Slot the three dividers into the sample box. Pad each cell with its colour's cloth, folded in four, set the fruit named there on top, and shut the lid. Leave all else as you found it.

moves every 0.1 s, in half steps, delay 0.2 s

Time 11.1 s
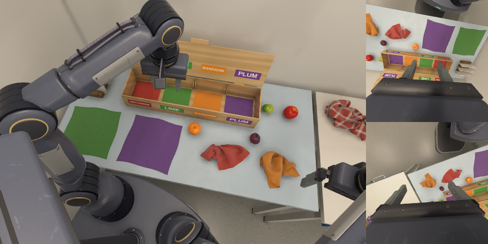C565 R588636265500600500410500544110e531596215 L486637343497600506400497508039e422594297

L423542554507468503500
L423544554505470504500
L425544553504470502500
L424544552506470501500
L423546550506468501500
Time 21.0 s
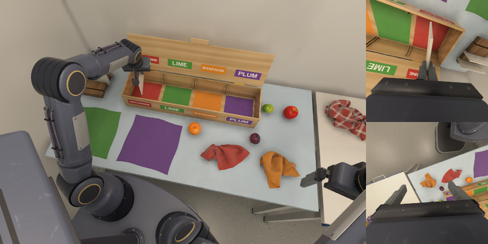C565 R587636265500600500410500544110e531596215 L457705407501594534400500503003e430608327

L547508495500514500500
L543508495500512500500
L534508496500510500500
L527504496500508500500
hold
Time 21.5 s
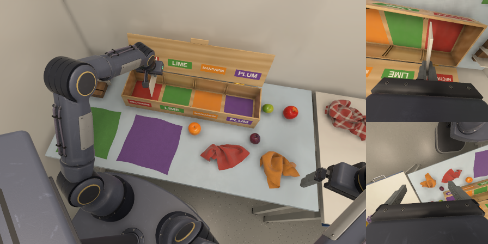C565 R588636265500600500410500544110e531596215 L470708406505594534401500516003e435610329

L503500498
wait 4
L496498498
hold
hold
L497498499
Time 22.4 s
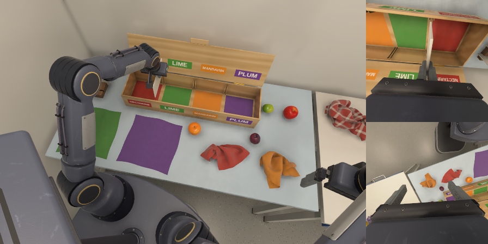C565 R588636265500600500410500544110e531596215 L473708406506594534402500519003e436611329

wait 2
L497504499
L496508498502502499500
L496510498
L497510499
L497510499
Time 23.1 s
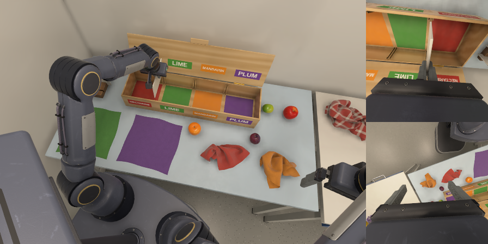C565 R588636265500600500410500544110e531596215 L472709406506594534402500519003e436611329

L499510498
L499510498
L499510498
L499510498
L499510498
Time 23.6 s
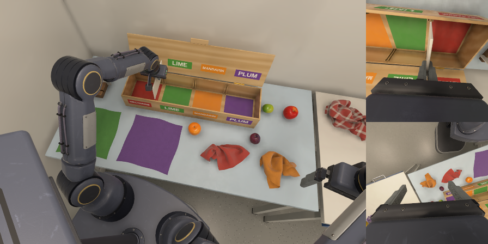C565 R588636265500600500410500544110e531596215 L472712406507594534402500519003e436612330

L499510498
L498514497
L499498498
hold
hold
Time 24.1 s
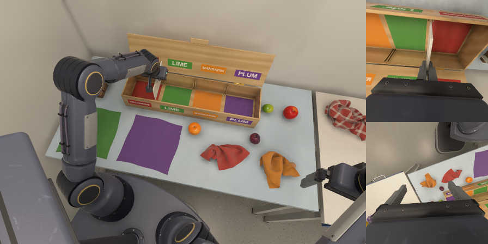C565 R588636265500600500410500544110e531596215 L472714406507593536402500519004e437612331

hold
hold
hold
L498496497497500499500
L497494495496500501500
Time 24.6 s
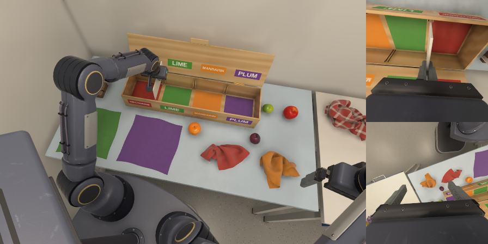C565 R588636265500600500410500544110e531596215 L472714406507594534402500519003e437612331

L497494495496500501500
L498498497496500501500
L498502497
L498506497
L499508498
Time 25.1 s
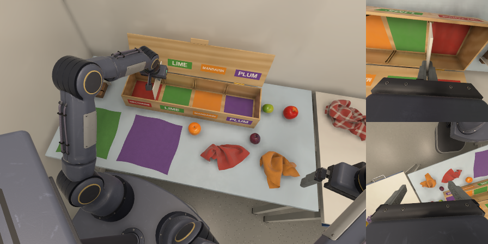C565 R588636265500600500410500544110e531596215 L472713406506595531402500519003e436613332

L499510498
L499512498
L499510498
L499510498
L499510498
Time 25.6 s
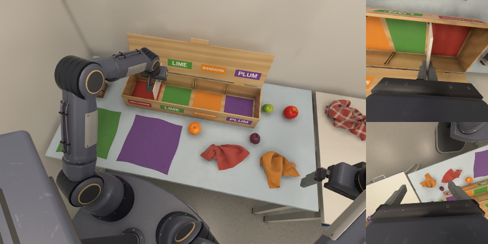C565 R588636265500600500410500544110e531596215 L472716406506595531402500519003e437614333

L499510498
L499510498
L499510498
L497508499
L497510499
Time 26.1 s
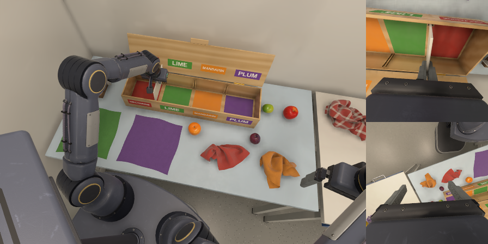C565 R588636265500600500410500544110e531596215 L472719405506595531402500519003e438615334

L499510498
L499510498
L499510498
L499510498
L499508498
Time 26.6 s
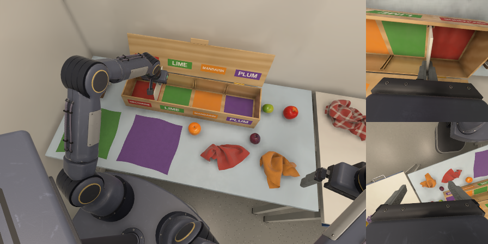C565 R588636265500600500410500544110e531596215 L472722406506595531402500519003e439617335

L497510499
L497510499
L499510498
L499510498
L499510498
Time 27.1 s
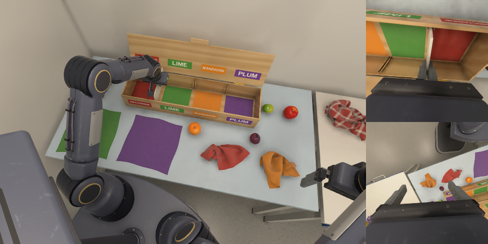C565 R588636265500600500410500544110e531596215 L472725406506595531402500519003e440618336

L499510498
L499510498
L496510498
L497510499
L499510498
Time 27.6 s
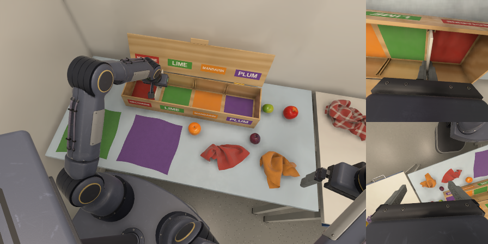C565 R588636265500600500410500544110e531596215 L472729406506595531402500519003e441619337

L499510498
L499508498
L499508498
L499510498
L499510498
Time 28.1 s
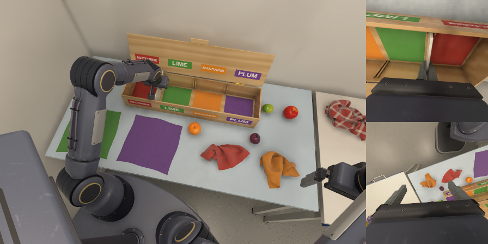C565 R588636265500600500410500544110e531596215 L472732406506595531402500519003e442621339

L499510498
L499510498
L497510499
L497510499
L499510498
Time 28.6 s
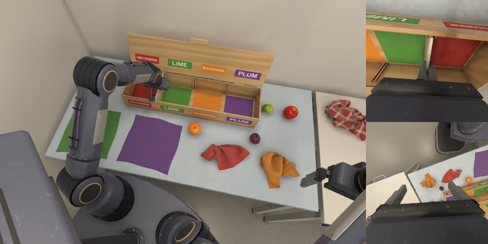C565 R588636265500600500410500544110e531596215 L472735405506595531402500519003e443623340

L499510498
L499510498
L499498498500500500500
hold
hold
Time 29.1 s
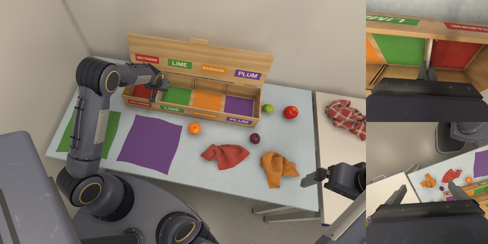C565 R588636265500600500410500544110e531596215 L472737406506595531402500519003e444624340

hold
hold
hold
L497498499500500500529
hold
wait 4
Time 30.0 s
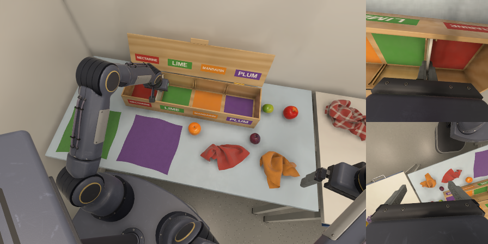C565 R588636265500600500410500544110e531596215 L472737406506595531402500519007e443624340

hold
L498500497
hold
hold
L499496498
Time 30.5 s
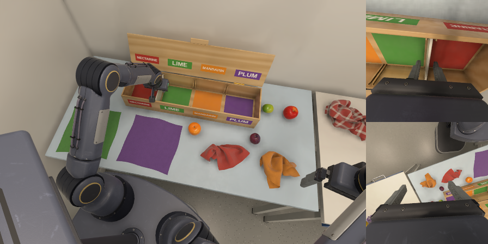C565 R588636265500600500410500544110e531596215 L472737405506595531402500519032e443624340

L499486498
L499474498
L500464500
L500458500502500499500
L497454499
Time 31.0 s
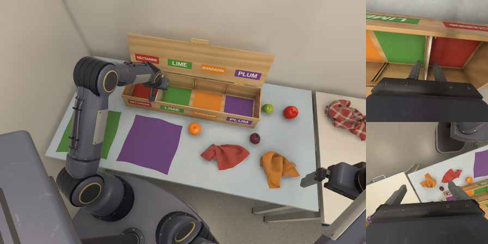C565 R588636265500600500410500544110e531596215 L472732406506595531402500519032e442621339

L497452499503500501500
L494456499503496501500
L487462499502492499500
L468464500502486499500
L446466498500482500500
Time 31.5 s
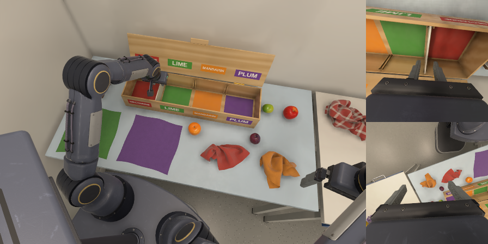C565 R588636265500600500410500544110e531596215 L471721406506594533401500517032e439615333

L428470498500482500500
L417476498500482500500
L415482502500480500500
L420488503500480500500
L434492506500478500500
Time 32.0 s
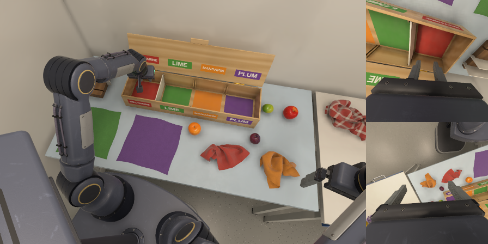C565 R587636265500600500410500544110e531596215 L453714406500594534400500500032e431609329

L444496507500476500500
L454498507500474500500
L456500506500472500500
L460500505499474503500
L460498505499474503500
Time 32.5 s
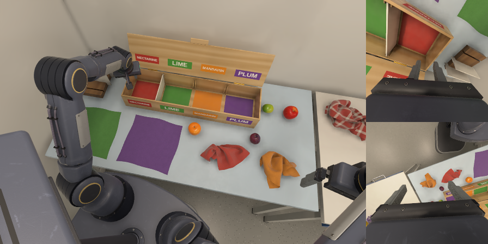C565 R588636265500600500410500544110e531596215 L438713408493594533403501477032e429609328

L464498507500474500500
L463498506500472500500
L465500505500472500500
L467498505500474500500
L466500506500474500500
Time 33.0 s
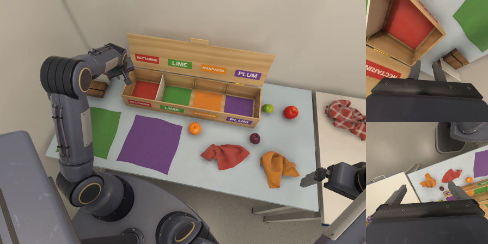C565 R587636265500600500410500544110e531596215 L429713410484594530411500454032e431610330

L467498508500474500500
L467498505501474502500
L466498506501474502500
L463500506500474500500
L461500507500474500500
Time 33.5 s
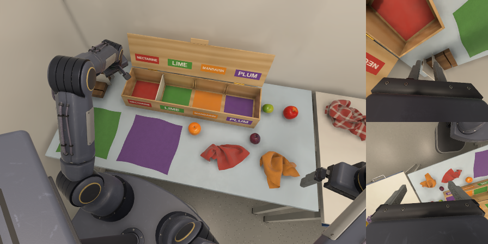C565 R587636265500600500410500544110e531596215 L421713412478594526424500435032e433612332

L460500508500474500500
L458498509502474499500
L455500509500474500500
L452502511500474500500
L447506514500474500500
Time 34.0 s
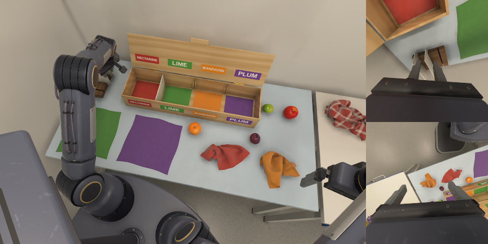C565 R587636265500600500410500544110e531596215 L409713414472594519444500417032e433617337

L443512519500474500500
L445518523500476500500
L445520523501478502500
L450520522501478502500
L454520521500482500500
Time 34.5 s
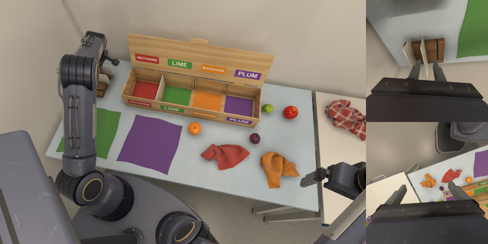C565 R587636266500600500410500544110e531596215 L395717420468594511464499407032e429626345

L459518518500484500500
L464516515502486499500
L470512513502488499500
L475510510500492500500
L486504505501496502500
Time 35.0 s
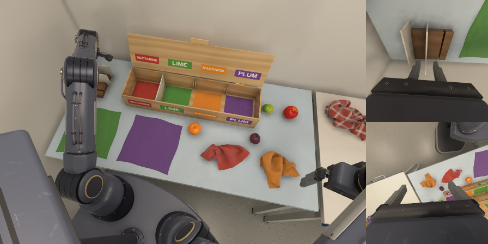C565 R587636266500600500410500544110e531596215 L384722425467594507479499402032e424635352

hold
hold
hold
hold
L500516500
L501532497
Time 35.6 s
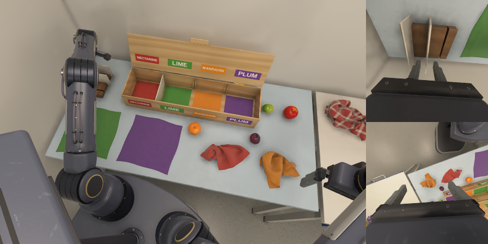C565 R587636265500600500410500544110e531596215 L383723426466594506481500402032e424637353

L501542497
L501542497
L499542498502498499500
L499538498
L499522498
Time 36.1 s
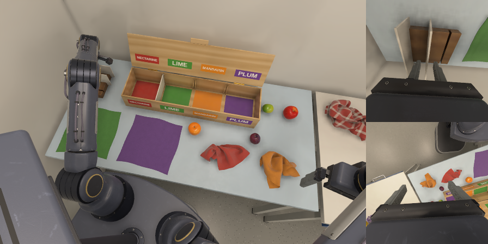C565 R587636266500600500410500544110e531596215 L383732426466594506481500402032e424642355

L501506497
hold
hold
hold
hold
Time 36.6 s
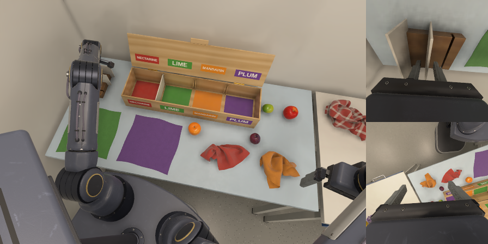C565 R587636266500600500410500544110e531596215 L383736426467594507481500402032e424644356

hold
L502498499
hold
L501498497
hold
hold
L499498498500500500468
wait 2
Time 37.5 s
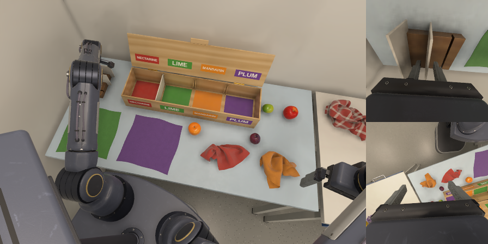C565 R587636266500600500410500544110e531596215 L383736426467594507481500402032e424644356

hold
hold
hold
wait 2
L501488497
L501476497
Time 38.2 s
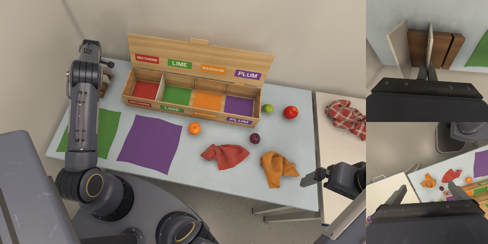C565 R587636266500600500410500544110e531596215 L383736426467594506481500402003e424644356

L499466498
L499460498
L499454498
L499450498
L502442499
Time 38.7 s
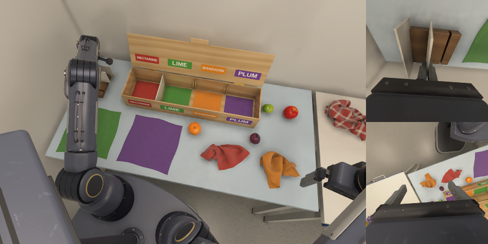C565 R587636266500600500410500544110e531596215 L383728425467594506481500402003e424639354

L502432496
L504426495
L506430494500502500500
L512446489498512501500
L519464485498520501500
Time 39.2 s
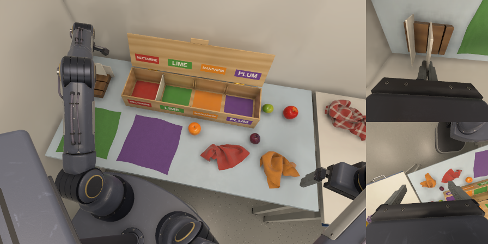C565 R587636265500600500410500544110e531596215 L384713425467594507481500402003e424633350

L531478479500526500500
L543484474500528500500
L554486469500530500500
L560488467500530500500
L562490467499530498500
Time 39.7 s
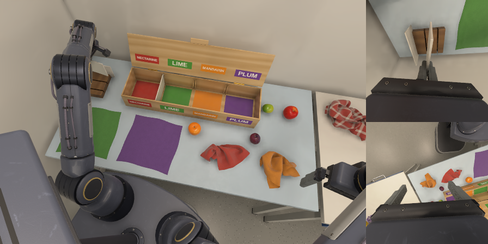C565 R587636266500600500410500544110e531596215 L393705419469594514458500409003e427619340

L563492472499530498500
L560494478500530500500
L558494485500530500500
L554496487500530500500
L551496490500530500500
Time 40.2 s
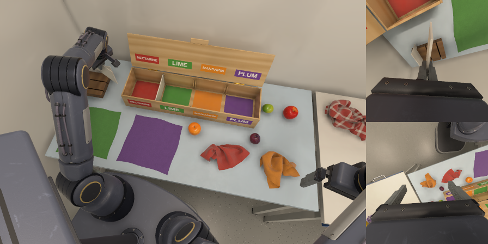C565 R587636265500600500410500544110e531596215 L410703413474594522435500424003e429611331

L551496490499530498500
L549496491499530498500
L549496491500532500500
L548498489500530500500
L549496491502530499500
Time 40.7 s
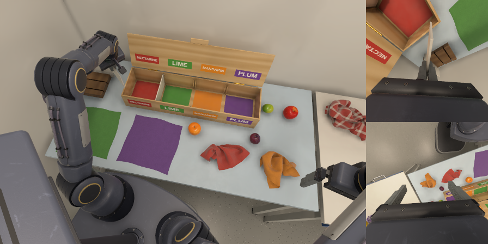C565 R587636265500600500410500544110e531596215 L424702411481594528416499446003e429608327

L547496490500530500500
L548496489500530500500
L550498488500530500500
L553498489500530500500
L554498490499530498500
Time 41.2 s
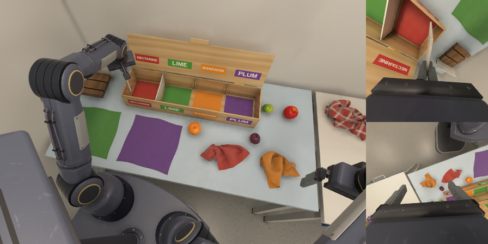C565 R587636265500600500410500544110e531596215 L437702409490594532404499472003e428606324

L557498488499530498500
L557498488502528499500
L563498486502524499500
L565498485500518500500
L570498486500512500500
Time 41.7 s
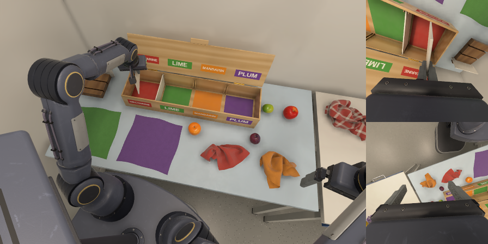C565 R587636265500600500410500544110e531596215 L453702406499594534400500497003e429606324

L576500487500508500500
L583500487500508500500
L586500488500508500500
L588498487500508500500
L588500487500508500500
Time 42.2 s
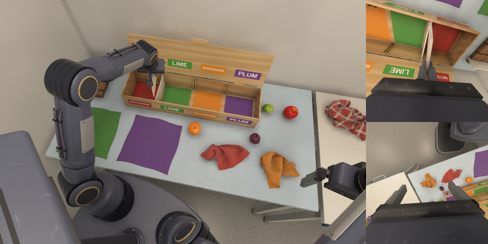C565 R588636265500600500410500544110e531596215 L474702403502594534400499507003e439608324

L586500488501508497500
L586500488501508497500
L579500488500508500500
L570502489500508500500
L561502490502508499500
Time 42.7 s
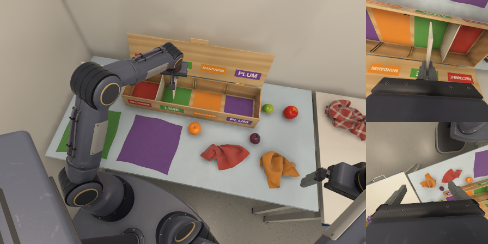C565 R588636265500600500410500544110e531596215 L497703400504594533401500514003e451613325

L549502491502506499500
L539504490500504500500
L535510491500504500500
L523522494
L512530497
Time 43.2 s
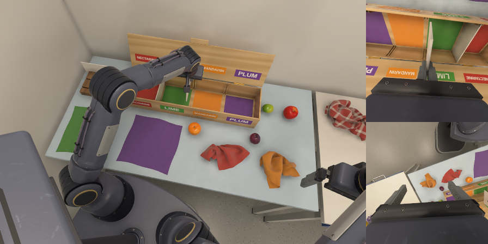C565 R588636265500600500410500544110e531596215 L511704398506594533402500519003e459617325

L503530498
L497526499
hold
L497504499
hold
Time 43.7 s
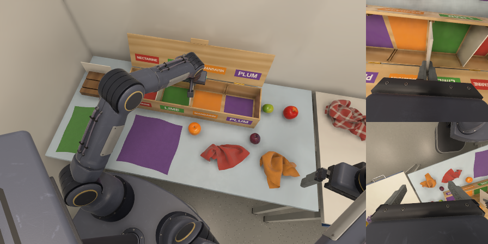C565 R588636265500600500410500544110e531596215 L513711398506594533402500519003e462620326

hold
hold
hold
L496498498
L494498499
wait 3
L498500501
L498504501
L497508502
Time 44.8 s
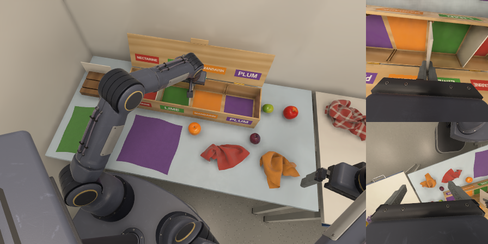C565 R588636265500600500410500544110e531596215 L513711398506594533402500519003e462620327

L498510501
L497510499
L499510498
L496512498
L497498499500500500500
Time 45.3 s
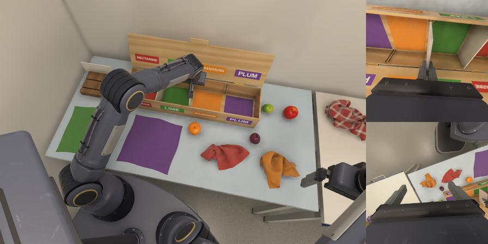C565 R588636265500600500410500544110e531596215 L513714398507594534402500519003e463621327

L497496499497500499500
hold
hold
hold
hold
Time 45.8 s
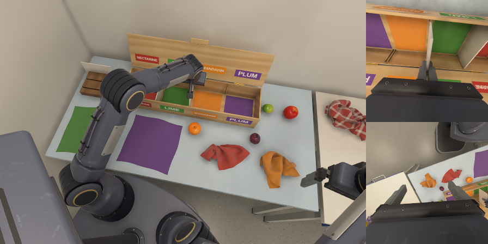C565 R588636266500600500410500544110e531596215 L513714398507594534402500519003e462621327

L496498498498500501500
L497496495496500501500
hold
L497502495
L498506497
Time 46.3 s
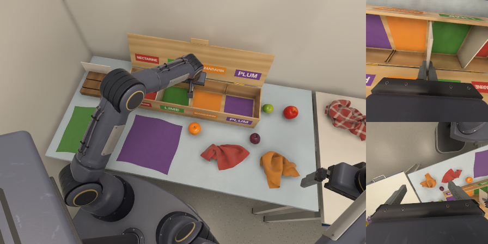C565 R588636265500600500410500544110e531596215 L513713398506595532402500519003e462621328

L499510498
L497510499
L496510498
L496510498
L497510499
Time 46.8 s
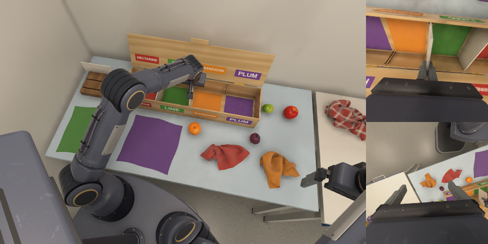C565 R588636265500600500410500544110e531596215 L513716398506595532402500519003e463622328

L499510498498500501500
L499510498
L498510497
L496510498
L496510498
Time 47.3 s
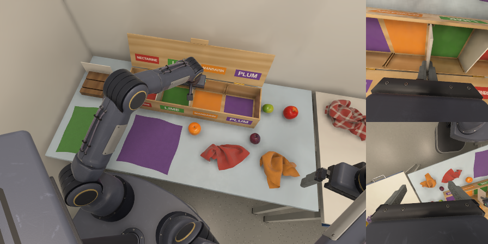C565 R588636265500600500410500544110e531596215 L513719398506595532402500519003e464624329

L496510498
L498510497
L498510497
L498510497
L498510497
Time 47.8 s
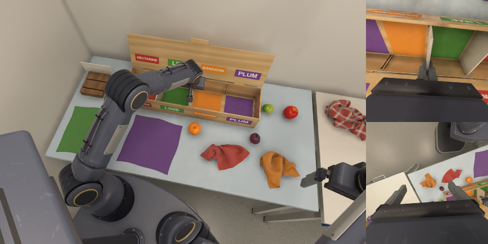C565 R588636265500600500410500544110e531596215 L513722398506595532402500519003e465625329

L498510497
L498510497
L498510497
L498510497
L498510497
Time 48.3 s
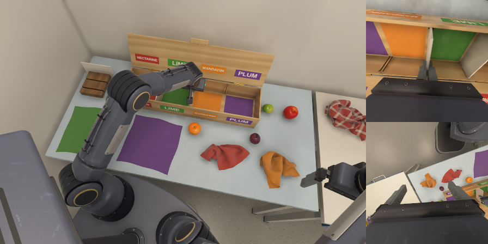C565 R588636265500600500410500544110e531596215 L513725398506595532402500519003e465626330

L498510497
L498510497
L498510497
L498510497
L498510497
